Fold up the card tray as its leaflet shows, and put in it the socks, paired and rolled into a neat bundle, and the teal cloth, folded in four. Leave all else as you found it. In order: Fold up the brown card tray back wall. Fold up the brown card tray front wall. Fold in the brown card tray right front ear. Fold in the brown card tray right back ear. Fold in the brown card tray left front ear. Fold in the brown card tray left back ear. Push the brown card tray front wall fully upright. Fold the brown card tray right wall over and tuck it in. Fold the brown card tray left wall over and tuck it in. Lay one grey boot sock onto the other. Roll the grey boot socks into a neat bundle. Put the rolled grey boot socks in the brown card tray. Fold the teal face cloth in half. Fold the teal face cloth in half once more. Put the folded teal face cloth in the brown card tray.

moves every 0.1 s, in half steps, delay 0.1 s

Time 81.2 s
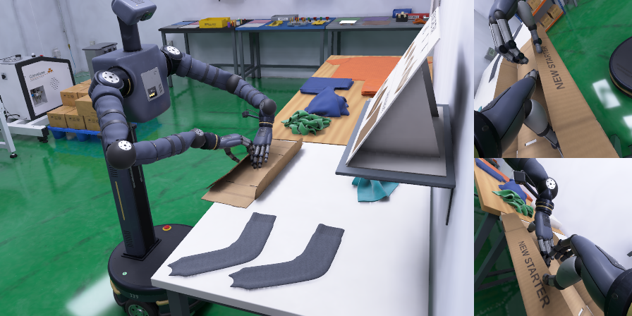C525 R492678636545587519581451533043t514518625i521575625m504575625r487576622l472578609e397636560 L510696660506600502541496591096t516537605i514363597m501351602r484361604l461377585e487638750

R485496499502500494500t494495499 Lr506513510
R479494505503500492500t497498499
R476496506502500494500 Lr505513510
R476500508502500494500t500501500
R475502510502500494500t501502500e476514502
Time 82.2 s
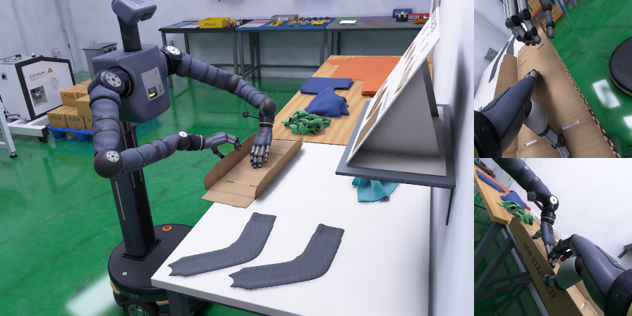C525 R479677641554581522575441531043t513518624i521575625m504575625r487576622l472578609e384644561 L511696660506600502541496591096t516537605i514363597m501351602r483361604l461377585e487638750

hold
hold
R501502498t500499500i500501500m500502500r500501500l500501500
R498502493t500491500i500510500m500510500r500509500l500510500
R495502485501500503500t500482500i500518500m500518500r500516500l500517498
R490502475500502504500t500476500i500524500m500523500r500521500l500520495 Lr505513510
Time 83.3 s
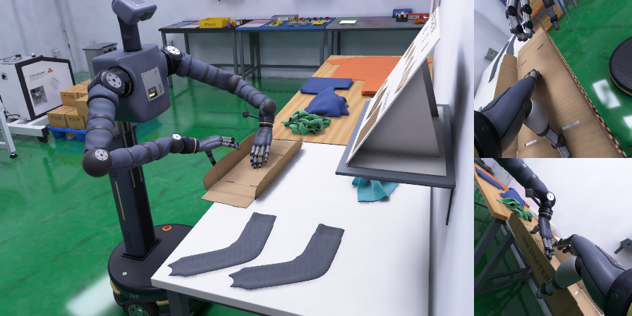C525 R474677634552583520577444530096t515489623i521604625m504606625r487604622l472603602e377640558 L511696660506600502541496591096t516537605i514363597m501351602r483361604l461377585e487638750

R486502467498502506500l500499501
R489502466
R490502464499502504500l500501500
R490504464499502504500
R492502465499504504500
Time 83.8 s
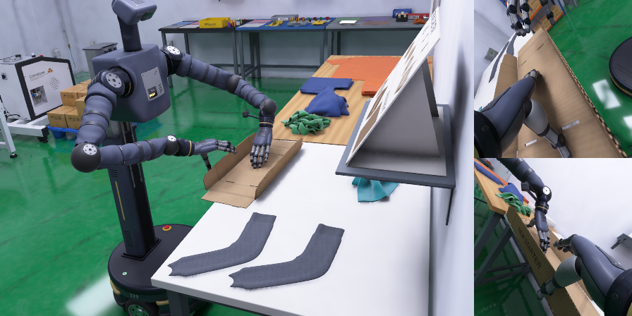C525 R470678625550585518580447529096t515488623i521604625m504606625r487607621l472604603e370633554 L511696660506600502541496591096t516537605i514363597m501351602r483361604l461377585e487638750

R492502465500504506500
R492502465
R493502466499502504500
R493502466499504504500
R493502466498504506500
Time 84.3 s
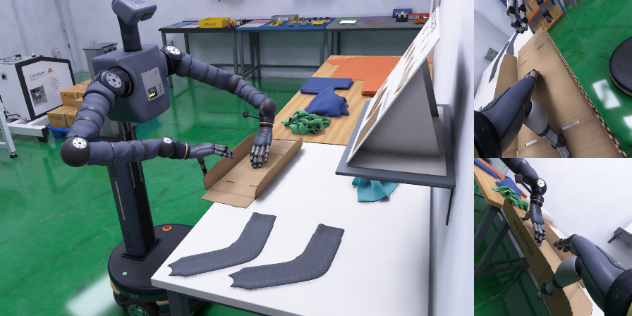C525 R467678616547587516582450528096t515488623i521604625m504606625r487607621l472604603e365627552 L511696660506600502541496591096t516537605i514363597m501351602r483361604l461377585e487638750

R496502471
R498502478499502502500
R500502487
hold
Lr506513510
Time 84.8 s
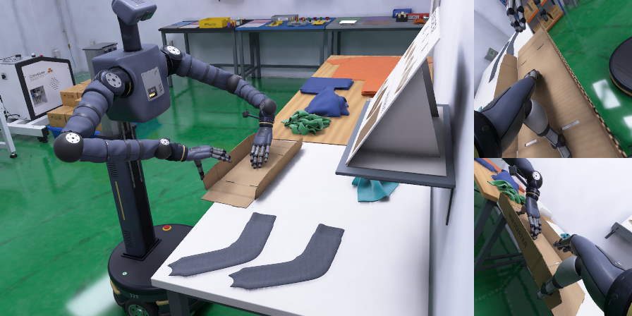C525 R465678610545588514584453526096t515488623i521604625m504606625r487607621l472604603e362623551 L511696660506600502541496591096t516537605i514363597m501351602r483361604l461377585e487638750

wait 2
R508502495
R516502491 Lr505513510
R524502487
R531502486
R533500485
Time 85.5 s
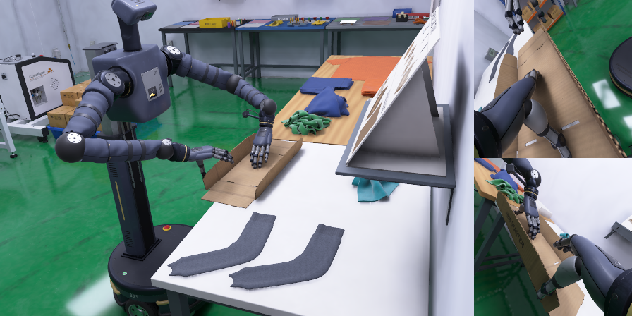C525 R469678608545588514584453526096t515488623i521604625m504606625r487607621l472604603e365623551 L511696660506600502541496591096t516537605i514363597m501351602r484361604l461377585e487638750

R533500485e527492495
R535502485e529494496
R536502488
R536502494
R537502499
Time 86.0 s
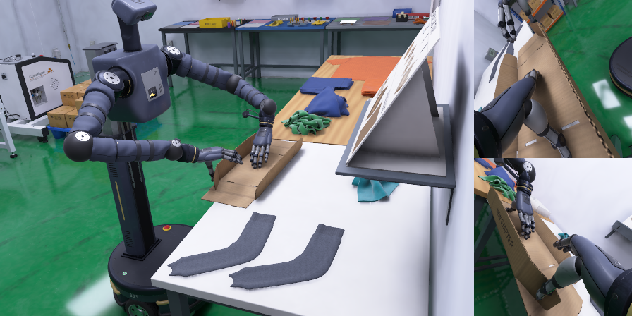C525 R477678605545588514584453526096t516487623i521604625m504606625r487607621l472604603e371623550 L511696660506600502541496591096t516537605i514363597m501351602r484361604l461377585e487638750

R537502503
R537502505
R534502511
R532502516
R528502521t499502501 Lr504513510
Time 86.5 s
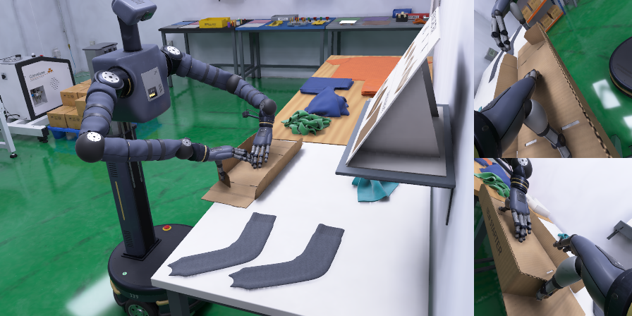C525 R486678606545588514584453526096t516487623i521604625m504606625r487607621l472604603e379624551 L511696660506600502541496591096t516537605i514363597m501351602r484361604l461377585e487638750

R525502524
R522502527
R519502528t500502500
R514502531 Lr505513510
R511502534
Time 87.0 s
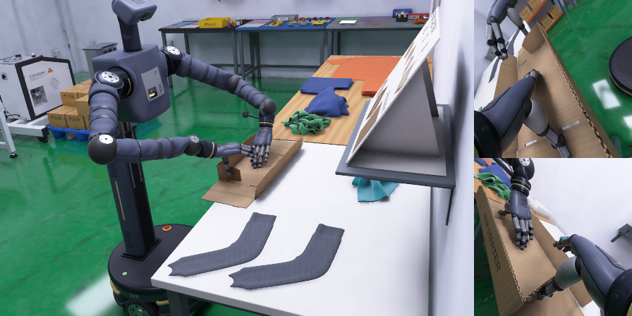C525 R491678613545588514584453526096t514488623i521604625m504606625r487607621l472604603e387628553 L511696660506600502541496591096t516537605i514363597m501351602r483361604l461377585e487638750

R507500532
R505500534
R499502532t501500501
R495504532
R495502526t502500501
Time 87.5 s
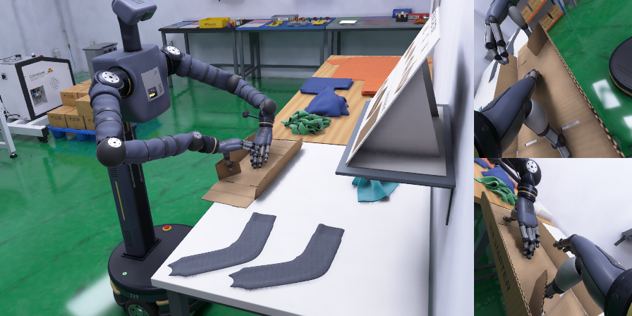C525 R492678623545588514584453526096t514488623i521604625m504606625r487607621l472604603e392633556 L511696660506600502541496591096t516537605i514363597m501351602r483361604l461377585e487638750

R496502518
R499502508t502500500
hold
hold
hold
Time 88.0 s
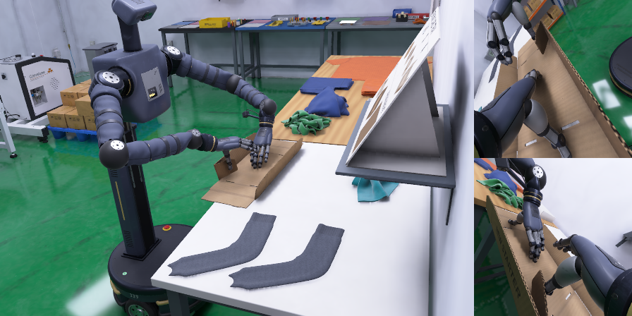C525 R491678627545588514584453526096t515488623i521604625m504606625r487607621l472604603e392634557 L511696660506600502541496591096t516537605i514363597m501351602r483361604l461377585e487638750

R506502489e502488494
R509502476e499482491
R509502463e491482490
R508502454
R503502450
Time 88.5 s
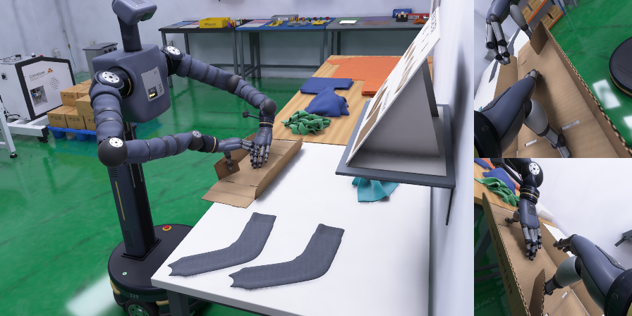C525 R492678621545588514584453526096t516488623i521604625m504606625r487607621l472604603e391630555 L511696660506600502541496591096t516537605i514363597m501351602r483361604l461377585e487638750

R498502448 Lr506513510
R491502450t499500500
R487502453
R487502461 Lr505513510
R491502471
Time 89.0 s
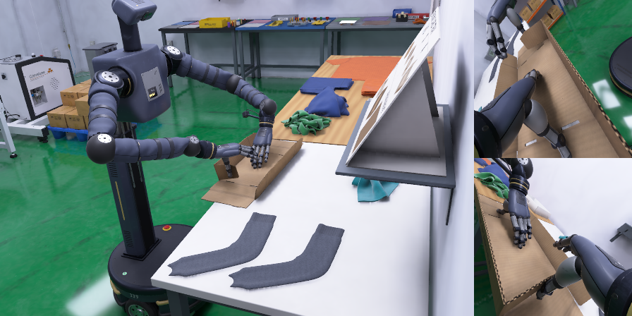C525 R491678609546588514584452526096t515488623i521604625m504606625r487607621l472604603e385626552 L511696660506600502541496591096t516537605i514363597m501351602r484361604l461377585e487638750

R497504484
hold
hold
hold
R507502486
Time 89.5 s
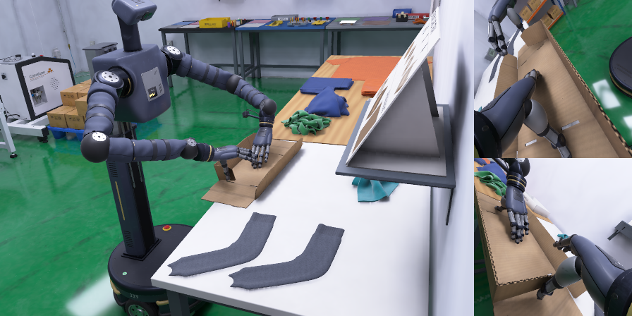C525 R489678606545588514584452526096t515488623i521604625m504606625r487607621l472604603e382625551 L511696660506600502541496591096t516537605i514363597m501351602r484361604l461377585e487638750

R514500469
R522500451
R528500440 Lr504513510
R532500437
R534500438
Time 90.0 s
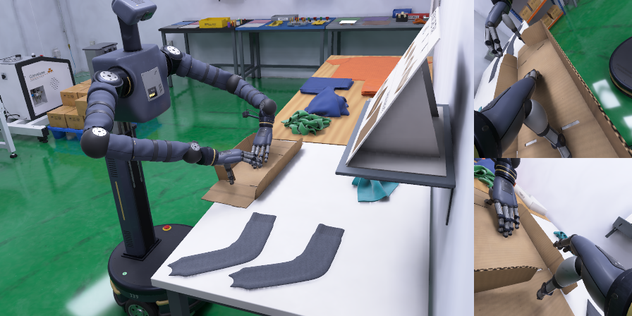C525 R494678595545588514584452526096t515488623i521604625m504606625r487607621l472604603e383621550 L511696660506600502541496591096t516537605i514363597m501351602r483361604l461377585e487638750

R535500438
R537500439
R541502440 Lr505513510
R542502439
R544502444
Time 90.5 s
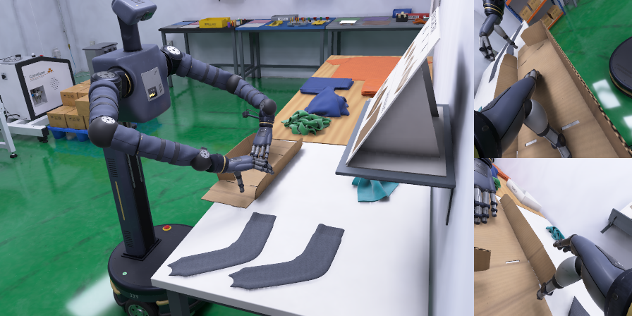C525 R504677577545588514584452526096t515488623i521604625m504606625r487607621l472604603e393611550 L511696660506600502541496591096t516537605i514363597m501351602r483361604l461377585e487638750

R548502450
R558504470
R564504494
R558504521
R544504537
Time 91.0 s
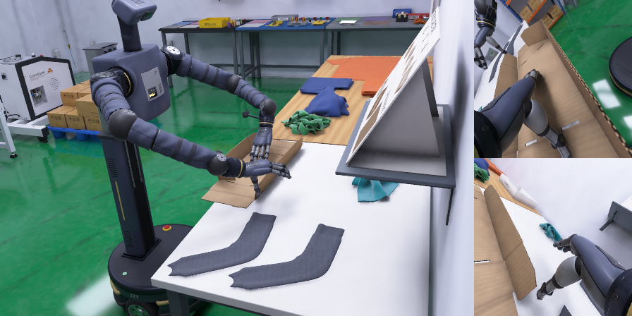C525 R518677572545588514584453526096t515488623i521604625m504606625r487607621l472604603e408609555 L511696660506600502541496591096t516537605i514363597m501351602r483361604l461377585e487638750

R530504541
R520504533
R510502519
R504502506
hold
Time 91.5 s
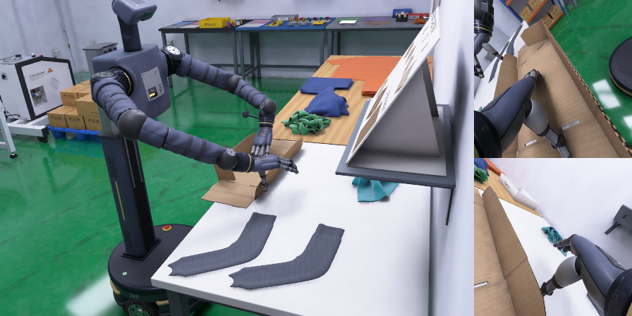C525 R523678580545588514584453526096t515488623i521604625m504606625r487607621l472604603e412611557 L511696660506600502541496591096t516537605i514363597m501351602r483361604l461377585e487638750

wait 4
R503504499
hold
R503504499
hold
hold
R496502500
R487502506
R479502510
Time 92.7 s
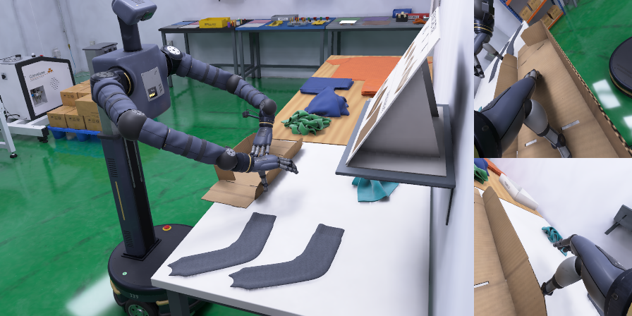C525 R522678580545588514584453526096t515488623i521604625m504606625r487607621l472604603e411611557 L511696660506600502541496591096t516537605i514363597m501351602r483361604l461377585e487638750

R474502512
R472502513
R471504515t501499500
R472504518
R475502521
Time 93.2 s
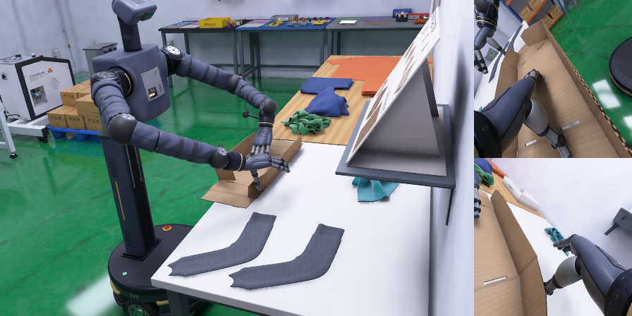C525 R515678583545588514584453526096t515489623i521604625m504606625r487607621l472604603e404613554 L511696660506600502541496591096t516537605i514363597m501351602r483361604l461377585e487638750

R478502524
R481502527
R486502531t501498500
R490502533
R495502532
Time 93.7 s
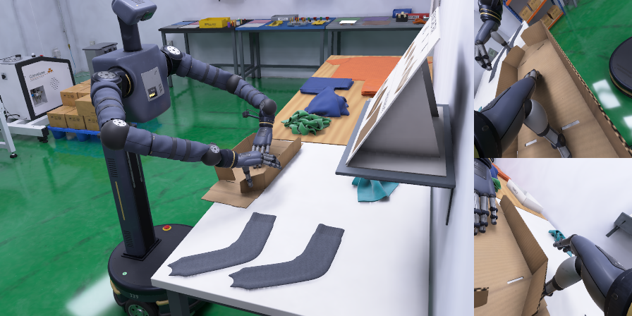C525 R509678592545588514584452526096t515488623i521604625m504606625r487607621l472604603e398618553 L511696660506600502541496591096t516537605i514363597m501351602r483361604l461377585e487638750

R498504533
R505502534
R511502534
R516502531
R516502531
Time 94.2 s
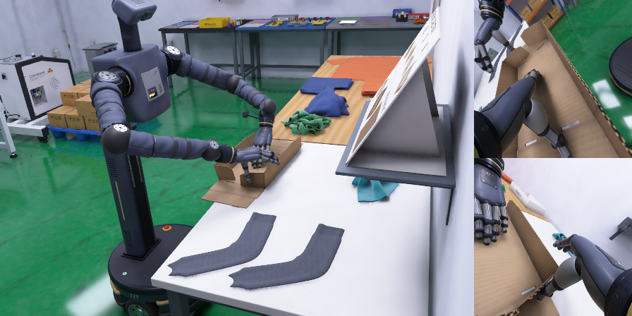C525 R509678601545588514584453526096t515487623i521604625m504606625r487607621l472604603e400622555 L511696660506600502541496591096t516537605i514363597m501351602r483361604l461377585e487638750

R519502528
R525502526
R528502523t502501501
R531502520e533496514
R532502516t502502501e535494515
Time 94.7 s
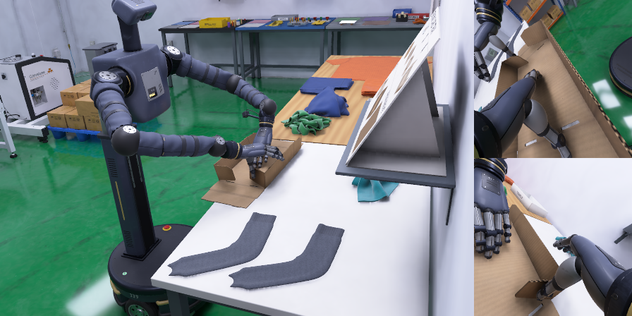C525 R514678607545588514584453526096t515486622i521604625m504606625r487607621l472604603e405624557 L511696660506600502541496591096t516537605i514363597m501351602r483361604l461377585e487638750

R534502511e531498515
R530504507t501502501e525500513
R522502504t500502501e518498509 Lr506513510
R513502500e509502505
Re501504503
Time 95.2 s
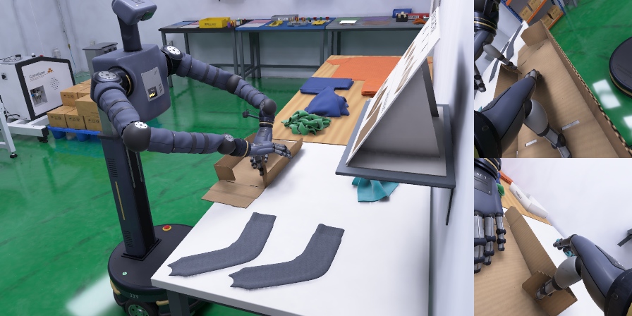C525 R521678610545588514584453526096t516487623i521604625m504606625r487607621l472604603e413622561 L511696660506600502541496591096t516537605i514363597m501351602r483361604l461377585e487638750

Lr505513510
Rt499502501
R501502498
R493502495
R486502493
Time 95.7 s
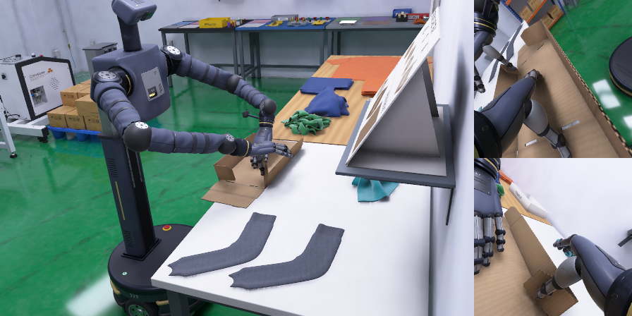C525 R522678611545588514584453526096t515489623i521604625m504606625r487607621l472604603e412623561 L511696660506600502541496591096t516537605i514363597m501351602r484361604l461377585e487638750

R474502488
R468502484t500499500 Lr504513510
R466504477
R469504474
R473502469
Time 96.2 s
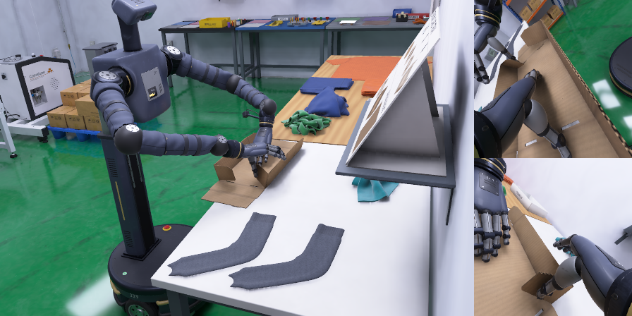C525 R513678606545588514584453526096t515488623i521604625m504606625r487607621l472604603e404623556 L510696660506600502541496591096t516537605i514363597m501351602r483361604l461377585e487638750

R476502468
R476502466
R478504466
R484502469 Lr505513510
R489502477
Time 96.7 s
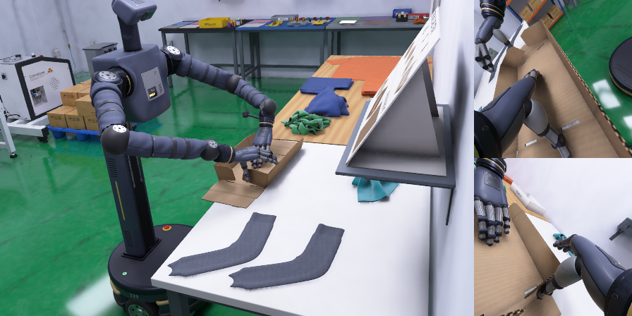C525 R507678599546588514584452526096t515488623i521604625m504606625r487607621l472604603e397621553 L510696660506600502541496591096t516537605i514363597m501351602r483361604l461377585e487638750

R496502488
hold
hold
hold
R501484496499498504500 L493530508518504498500
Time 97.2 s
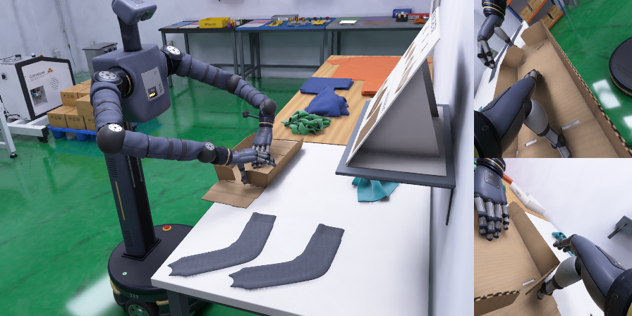C525 R505678596545588514584452526096t515488623i521604625m504606625r487607621l472604603e395620552 L511696660506600502541496591096t516537605i514363597m501351602r483361604l461377585e487638750

R500466496498494506500 L493528506515504499500
R498456495498494506500 L494524504513504499500
R495458496500494506500t500499500 L496520505511502498500
R496458494499494508500 L496516505510502497500r504510508
R496460494497494508500 L499514504509502499500r503508506
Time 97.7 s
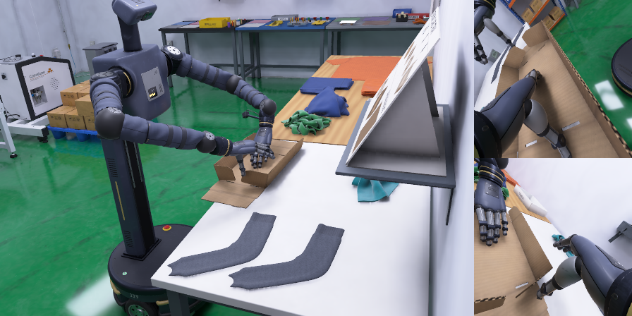C525 R504668595541590515585457531096t515488623i521604625m504606625r487607621l472604603e397606551 L510696660506600499541498591096t516537605i514363597m502353605r485364606l461377585e487639751

R499474497 Lm504505505r502505504
R500492500499498502500 Lm504505505r500502501
L498514506r499500499
hold
R502504501t500509502i500496501m500496500r500495500l500496502 Lr499498498
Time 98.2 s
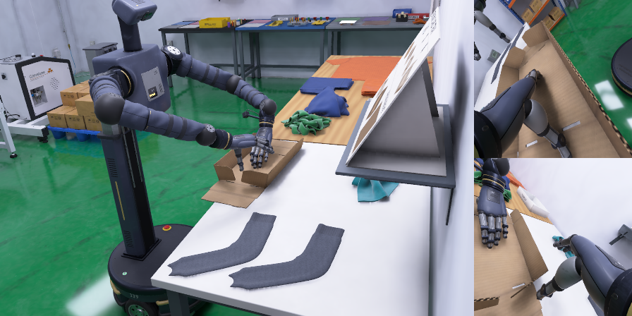C525 R503664595538591515585459533096t515487623i521604625m504606625r487607621l472604603e399595551 L511696659506600499542498591096t516537605i515363597m502353605r484363605l461377585e487638751

R499502508499496504500t500510502i500495501m500495500r500494500 L496514505507500498500r499498499
R498502516497494508500t500508501r500494500l500495502 L494514504507498498500r499500501
R497500525494490511500i500501499m500495500r500494500 L490514505509496499500r500499500
R495504532493486512500m500495500 L487514506509494499500r501500500
R494502534491486514500i500504498m500496500 L486514508506494500500
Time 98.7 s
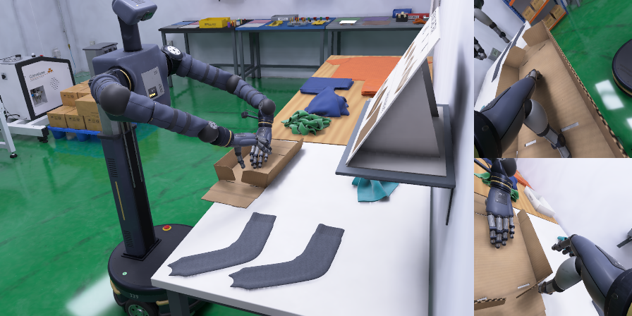C525 R502664599532594514585465539085t515498625i521595627m504600625r487598621l473594607e404589553 L510696660507600500539498592096t515537605i515363597m501353605r483361604l461377585e487639752

R494502534490486516500t500503500i500507498m499500500 L487514506506494500500
R495502532493486514500t500513501i500501500m500498500 L485512505509494499500
R495502532493486514500t500499500i501504498m500499500e542452543 L485512505509494499500
R495502530493486514500i501503499e532466535 L487514506506496500500
R494502528493488512500e525480526 L488514504506496500500
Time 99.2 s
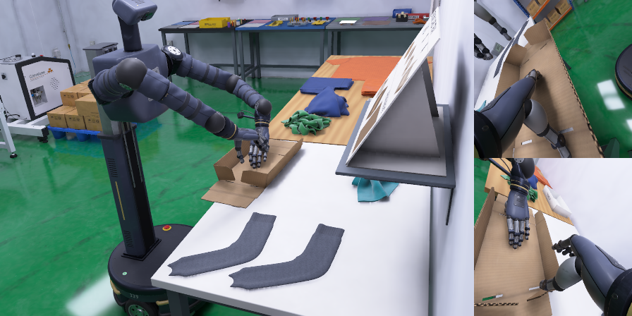C525 R500665608518598510582480553079t515502625i521596627m504596625r487597621l473594607e416573564 L507696660506600500533498595096t515537605i514363597m501353604r484361604l461377585e486639754

R495502524494490511500e520488520 L488512504
R496502522495490509500e515490516 L488512504509498499500
R496502516497494508500i500505498e513492516 L492514505509498499500
R500502506499498504500t500510501i500503499m500497500e507496509
Rt500520501i500498500m500495500e503498503 Lr499501501
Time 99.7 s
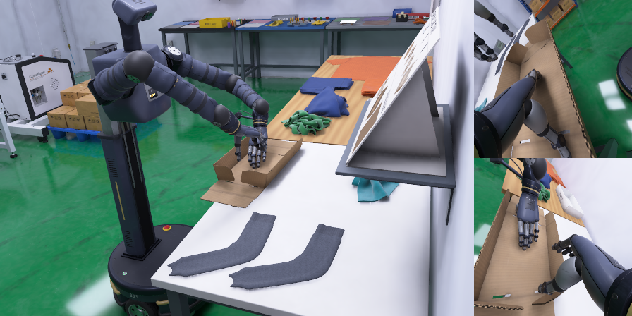C525 R499665613509599507579489560081t515499625i521596627m504596625r487597621l473594607e421569570 L506696661507600500529498596096t515537605i514363597m501352604r484361603l461377585e485639756

Rt501526500i499494501m500493500
Rt500490499i500506498m500503500 Lr499502502
R500500500 L494508504506500500500t500494506i507513516m503538519r504530517l510503505
L494494504504500501500t500487511i507519520m503542521l511508509
L497478508504498501500r504526513
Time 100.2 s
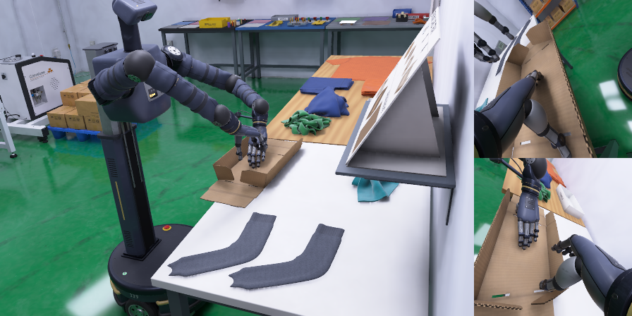C525 R499665613509599507579489560079t515501625i521594627m504596626r487597621l473594607e421569570 L505695660506600499529499596096t515534608i518369606m502362611r485374613l467378587e485639756

L502464511504494501500t500492506i501513509m502523509r502513505l503509508
R501504503 L504450508499492502500t500495503i500512508m501514505l500510508e507474515
R500508504499498502500t500507501m500498500 L502440501495492502500t500496502i500511507m500504502l500510508
R497516508t500519501i500499500m500495500 L499446502493490502500t500496502i500506503l500505504
R497524509497500503500t501529500i500493501m500492500 L499454502490488503500t500495503i500505502l500503502
